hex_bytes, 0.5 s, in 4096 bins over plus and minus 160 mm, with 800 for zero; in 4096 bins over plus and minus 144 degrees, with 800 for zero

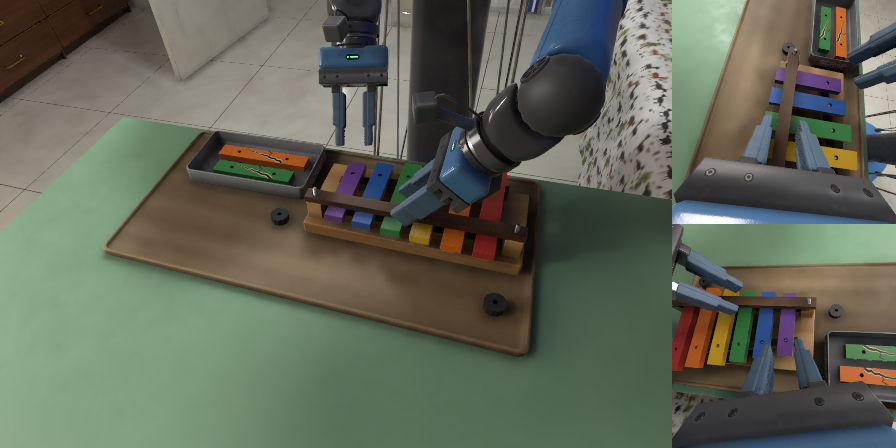R -6 415 556, -6 79 -60, -100 0 9, 30. L 60 433 434, -59 78 20, 32 0 95, 34. Base. Camera 515, -6 73 68, 100 8 0

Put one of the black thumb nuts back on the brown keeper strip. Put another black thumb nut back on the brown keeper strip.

A2CB909907936AE8F093866A6285AE8987156E9935800800800
